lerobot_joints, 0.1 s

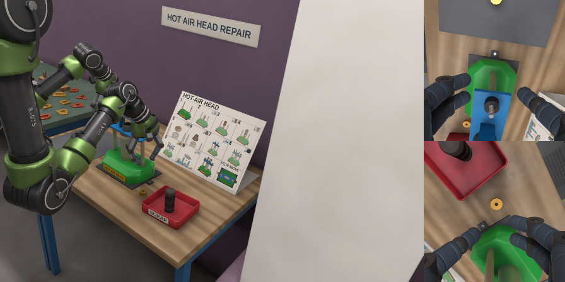R joints -19 -4 120 -28 -86 -140, 466 -145 150, 0 0 -100, -89 45 0, 33, tips 0 -25 145, 12 25 146, -12 25 146. L joints -16 7 118 -13 -86 -163, 522 115 205, 0 -1 -100, 100 7 0, 54, tips 0 36 145, 12 -35 147, -12 -35 146. Torso joints 672. Base. Camera -155 -822 706, 73 50 -46, 60 -79 10
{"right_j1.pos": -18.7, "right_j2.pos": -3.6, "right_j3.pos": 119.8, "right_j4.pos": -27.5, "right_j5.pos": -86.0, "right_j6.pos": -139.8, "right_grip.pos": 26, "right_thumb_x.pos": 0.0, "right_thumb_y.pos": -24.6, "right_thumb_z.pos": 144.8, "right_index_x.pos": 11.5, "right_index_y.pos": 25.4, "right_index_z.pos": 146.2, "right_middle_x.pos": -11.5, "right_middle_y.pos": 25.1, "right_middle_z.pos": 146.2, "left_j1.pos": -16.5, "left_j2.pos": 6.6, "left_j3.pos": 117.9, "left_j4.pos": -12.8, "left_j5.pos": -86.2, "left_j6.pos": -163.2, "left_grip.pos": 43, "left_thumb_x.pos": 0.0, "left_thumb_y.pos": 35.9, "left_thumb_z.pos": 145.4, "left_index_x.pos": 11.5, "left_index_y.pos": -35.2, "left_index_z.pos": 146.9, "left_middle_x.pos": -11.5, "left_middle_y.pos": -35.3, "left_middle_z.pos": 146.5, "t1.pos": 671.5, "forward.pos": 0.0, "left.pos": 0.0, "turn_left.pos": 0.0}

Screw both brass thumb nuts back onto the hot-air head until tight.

{"right_j1.pos": -19.0, "right_j2.pos": -5.7, "right_j3.pos": 113.7, "right_j4.pos": -28.4, "right_j5.pos": -79.3, "right_j6.pos": -135.5, "right_grip.pos": 29, "right_thumb_x.pos": 0.0, "right_thumb_y.pos": -27.7, "right_thumb_z.pos": 145.5, "right_index_x.pos": 11.5, "right_index_y.pos": 26.5, "right_index_z.pos": 146.9, "right_middle_x.pos": -11.5, "right_middle_y.pos": 26.4, "right_middle_z.pos": 146.8, "left_j1.pos": -9.4, "left_j2.pos": 2.9, "left_j3.pos": 118.5, "left_j4.pos": -12.8, "left_j5.pos": -83.0, "left_j6.pos": -162.9, "left_grip.pos": 29, "left_thumb_x.pos": 0.0, "left_thumb_y.pos": 26.2, "left_thumb_z.pos": 144.4, "left_index_x.pos": 11.5, "left_index_y.pos": -26.5, "left_index_z.pos": 145.9, "left_middle_x.pos": -11.5, "left_middle_y.pos": -26.5, "left_middle_z.pos": 146.0, "t1.pos": 671.5, "forward.pos": 0.2, "left.pos": 0.1, "turn_left.pos": 0.0}
